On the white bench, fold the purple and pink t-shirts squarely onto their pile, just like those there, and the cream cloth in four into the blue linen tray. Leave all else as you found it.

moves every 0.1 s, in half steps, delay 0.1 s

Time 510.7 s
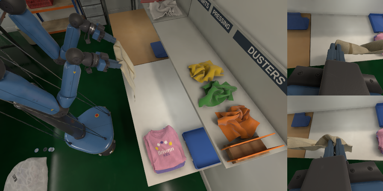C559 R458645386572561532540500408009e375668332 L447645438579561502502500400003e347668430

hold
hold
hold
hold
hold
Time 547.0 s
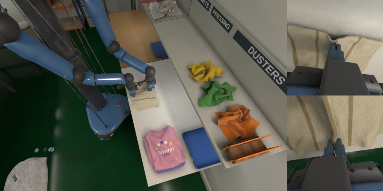C559 R468746397505600502525501403016e391662382 L502742406500600500524500403002e438666450

hold
R500500500498500500509
hold
R500498500
R500496500
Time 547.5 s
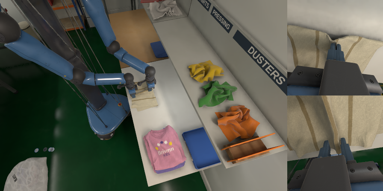C559 R468747397505600501525500403030e391662382 L502742406500600500524500403002e438666450

R500494500
R500494500
hold
hold
hold
R498486500
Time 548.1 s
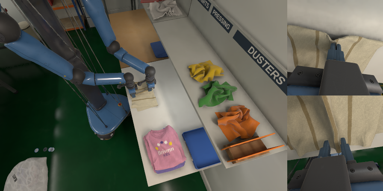C559 R468745397505600501525500403030e391662382 L502742406500600500524500403002e438666450

R497472495
R497470489
R495478480500500500494
R496488466
R496500451500500500489
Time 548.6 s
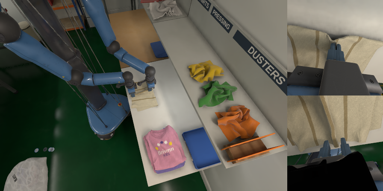C559 R468740395506600501525500403030e387663381 L502742406500600500524500403002e438666450

R496506443
R498508444500500500486
R500514449499500504500
R501524455498500508500
R501530469498500508500 L500500500
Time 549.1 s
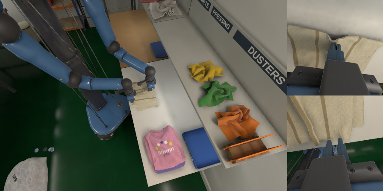C559 R467741382505600502525500403016e387664377 L502742406500600500524500403002e438666450

R500532482497500505500
R502528490497500503500
R500522498
R500510500
R498502500500500500497
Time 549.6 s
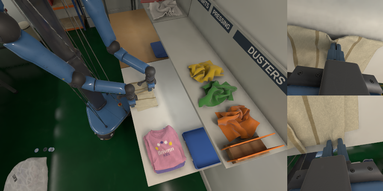C559 R467750375499600500525500403016e393661376 L502742406500600500524500403002e438666450

R500500500500500500508
hold
hold
R500498500
hold
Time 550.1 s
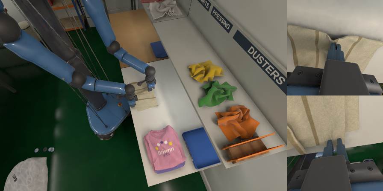C559 R467750375499600500525500403014e393661376 L502742406500600500524500403002e438666450

hold
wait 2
R500502500
hold
R500502500
R500500498
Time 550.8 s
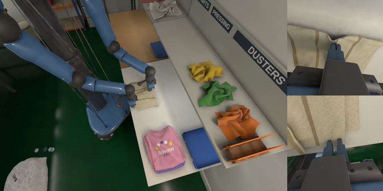C559 R467750375499600500525500403014e393661376 L502742406500600500524500403002e438666450

R503500495
R506502491
R507502487
R510500486
R510502486
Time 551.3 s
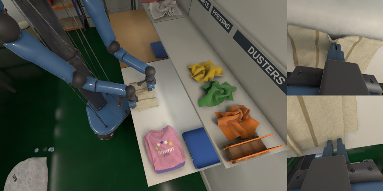C559 R468751373499600500525500403014e395660375 L502742406500600500524500403002e438666450

R510502486
R508500485
R507502487
R507502489
hold
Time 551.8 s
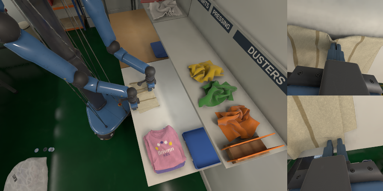C559 R471751369499600500525500403014e399658373 L502742406500600500524500403002e438666450

R500502498
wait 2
R500484500500500500504
R500466502500500500512
R499456512
R498454526500500500514
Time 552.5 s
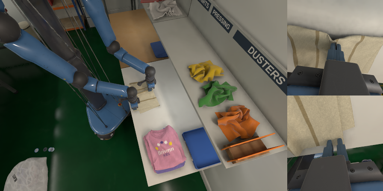C559 R471748369500600500525500403014e397659373 L502742406500600500524500403002e438666450

R496460549
R492470566500500500506
R490482572500500498500
R491494570501500496504
R492500564503502495500
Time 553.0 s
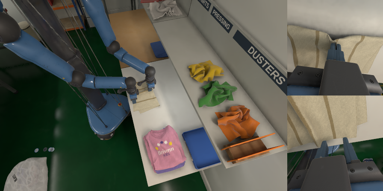C559 R470738381500600500525500403041e392661378 L502742406500600500524500403002e438666450

R492502556504502493500
R493504544501500494500
R496504534
R498502518500500498500
hold
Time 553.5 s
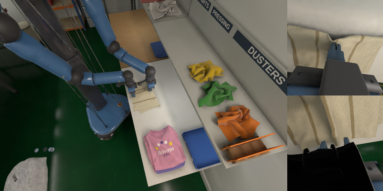C559 R468738397506600501524500403045e388663382 L502742406499600500524500403002e438666450

hold
hold
hold
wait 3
R500508498
R500516498
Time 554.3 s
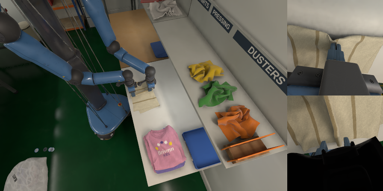C559 R468738397506600501524500403045e388663382 L502742406499600500524500403002e438666450

R500524500
R500532500500500500496
R500532500
R498528500
R498522500
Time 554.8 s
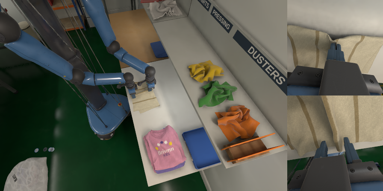C559 R468746397506600501524500403045e390662382 L502742406500600500524500403002e438666450

R500516500
R500508500500500502500
hold
hold
hold
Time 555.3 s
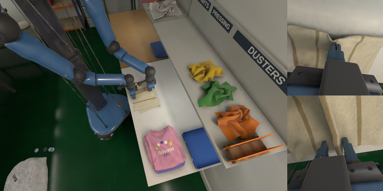C559 R468750397505600501524500403041e392661383 L502742406500600500524500403002e438666450

hold
R500502502
R500504502
R500504500
R500504498500500500506
R501504496
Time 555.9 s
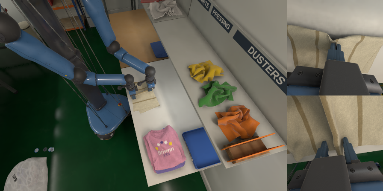C559 R468750397505600501524500403041e393661383 L502742406500600500524500403002e438666450

R501504494500500500512
R501506494
R501504494500500500507
R500504492
R500504492500500498506
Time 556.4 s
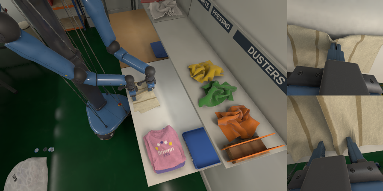C559 R469750396505600501524500403058e394660382 L502742406500600500524500403002e438666450

R500504492
R500504492500500500506
R500506492
R502506492498500500507
R500504492
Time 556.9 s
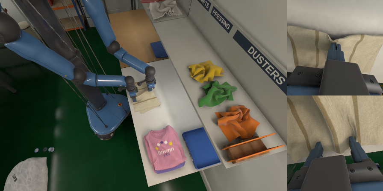C559 R469750394505600502524500403070e393661382 L502742406500600500524500403002e438666450

R500504492500500500506
R500506492
R500506492
hold
R499504498
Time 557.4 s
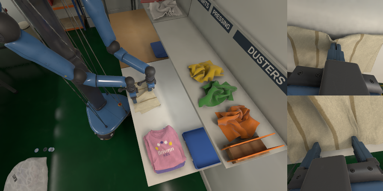C559 R470750393505600502524500403082e394660381 L502742406500600500524500403002e438666450

R499504498
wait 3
R499498498
R499492498500500500490
R500490500500500500490
R500492502500500500479
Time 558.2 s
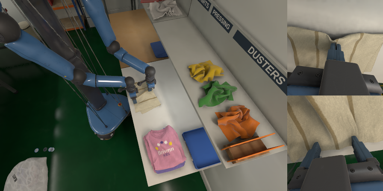C559 R470749392505600502524500403083e393661381 L502742406500600500524500403002e438666450

hold
hold
R500506502
R500510500
R500506500
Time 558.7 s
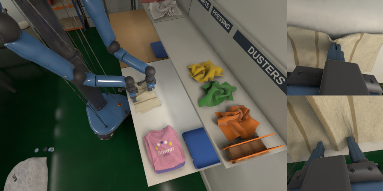C559 R469750392505600502524500403062e393661381 L502742406500600500524500403002e438666450

hold
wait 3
R500502500
R500504500
R500506500
hold
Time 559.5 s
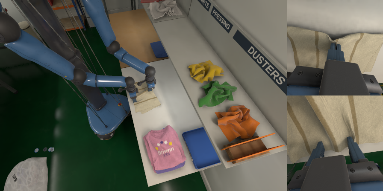C559 R470750392505600502524500403062e393661381 L502742406500600500524500403002e438666450

R498506500500500500492
hold
R498506501500500502490
R497504503
R497504503498500500490
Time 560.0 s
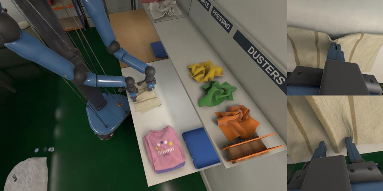C559 R469750393505600502524501403052e394660381 L502742406500600500524500403002e438666450

R498506501498500500490
R498506501500500500497
hold
R498506501500500500494
hold
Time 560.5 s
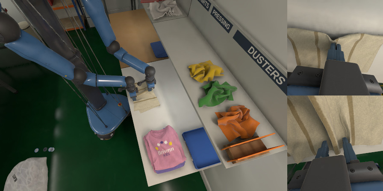C559 R469751393505600502524500403033e394660381 L502742406500600500524500403002e438666450

R498504501498500500494
R497506503
R497506503500500500495
hold
R498504501500500500494
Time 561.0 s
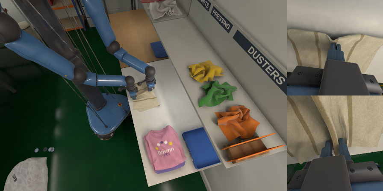C559 R469750394505600501524500403022e394660382 L502742406500600500524500403002e438666450

hold
R498506501500500500495
R497506503
R497506503500500500494
R497506505500500500494
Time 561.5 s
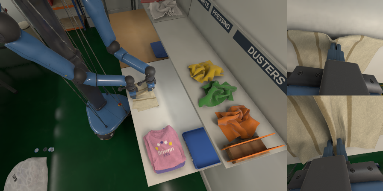C559 R469750395505600501524500403011e394660382 L502742406500600500524500403002e438666450

R497504503500500500495
R497506503500500500495
R498506501500500500495
hold
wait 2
R498500501 L500496500
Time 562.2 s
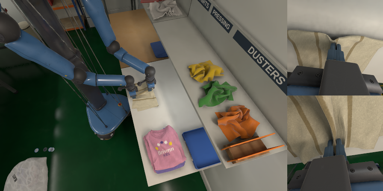C559 R469750395505600501524500403010e393661382 L502742406500600500524500403002e438666450

R497496503 L500492500
R497488503 L500488500
R499480504 L500484500
R499480504 L500484500
R499482504 L500486500
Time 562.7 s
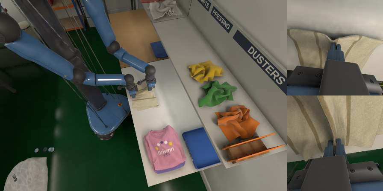C559 R469747396505600501524500403010e392661382 L502739406500600500524500403002e438666451

R500486502 L500490500
R500490502 L500492500
hold
hold
hold
hold
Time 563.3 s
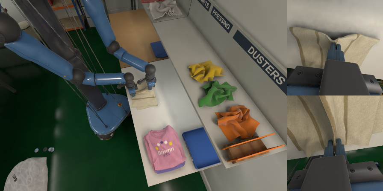C559 R468745397505600501524500403010e390662382 L502737406499600500524500403002e437667451

R500492500 L500494500498500500500
R500482502498500500500 L500486500
R497472503499500498500 L500476500497500497500
R497464503499500498500 L502470500
R497460503497500497500 L501468502496500499500
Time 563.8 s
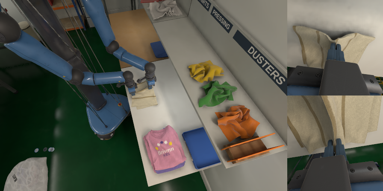C559 R468740397506600501524499403010e389663382 L503733406501600498524498403002e436667452

R499460504497500497500 L500468502496500499500
R500464502499500498500 L500468500497500497500
R501462502499500498500 L502468500497500497500
R500462502497500497500 L502466500495500497500
R500462502495500497500 L500466500495500497500
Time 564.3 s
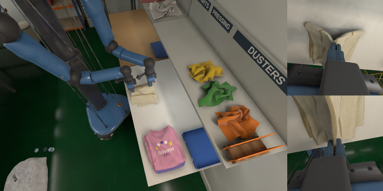C559 R468730398509600499524497403010e385664382 L503725407503600495524495403002e434667453

R500462500495500497500 L498464500495500497500
R500462500497500497500 L500464500495500497500
R500462502497500497500 L500464500495500497500
R500460500495500497500 L502464500493500496500
R500460500495500497500 L502462500492500498500
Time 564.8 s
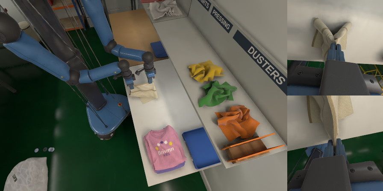C559 R468718398513599494524491403010e383664382 L503714406506599489524488404002e432668455

R500462500497500497500 L500462500494500499500
R500466500497502497500 L500464500495500497500
R500468500497502497500 L500468500
R502474500497500497500 L500476500496500499500
R502482500 L500482500
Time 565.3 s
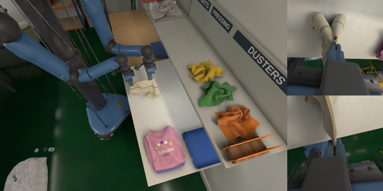C559 R468709398515598491523487403010e383664383 L503705407508598484523483404002e432668456

R500492500
hold
hold
hold
hold
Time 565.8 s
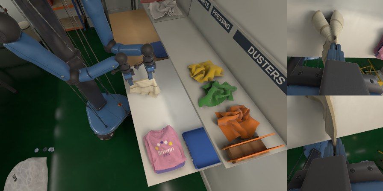C559 R468707398516598490523486404010e383664383 L503703407509598483523481405002e432668456

hold
hold
hold
hold
hold
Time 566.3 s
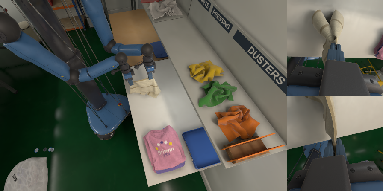C559 R468707398516598490523486404010e383664383 L503703407509598483523481405002e432668456

L500498500499500498500
R500498500
R502486500497498497500 L500486500496500499500
R502470500495498495500 L502470500493498496500
R504452499492496492500 L504452501489496493500
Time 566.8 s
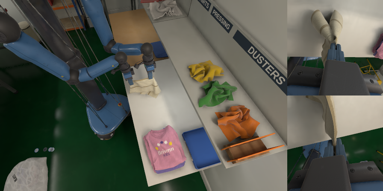C559 R469705398517598488524484404010e383664383 L503701407510598481523479405002e431668456

R507438498488496489500 L504440499485494492500
R507438496488496489500 L507440498482494491500
R508448494488494489500 L506448500482494489500
R511462490488492489500 L505462497485494492500
R511476488487492493500 L503474495487490495500
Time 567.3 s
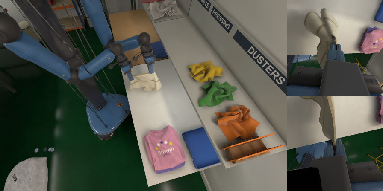C559 R471690397528594480526472407010e384664385 L505686406519593467526463411002e430668457

R512486486489488495500 L504484493488486497500
R513490483490482498500 L504490491492482500500
R515492475490480500500 L505492487493480502500
R518494469491482502500 L506494483495482503500
R519494466491482502500 L505494479495482503500
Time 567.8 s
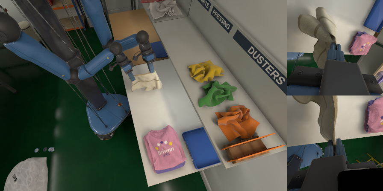C559 R474687391534591475538463416010e384664385 L506682404525589463539456419002e429668458

R520494462490480500500 L508494477494480500500
R522494454490480500500 L508494475494480500500
R523494450492482500500 L507494473493480502500
R523494448492482500500 L507494471493480502500
R524496444489482501500 L508496467493482502500
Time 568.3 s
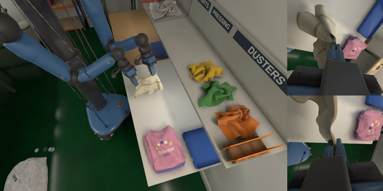C559 R480685379538589474553457427010e385664382 L508681397530588463555453431002e431668456

R528498439489482501500 L511498466493482502500
R529498435492482500500 L511496464493480502500
R526498436492482500500 L509498463495482503500
R525498442492484500500 L508498467496484501500
R520498453494488500500 L507498473496488501500
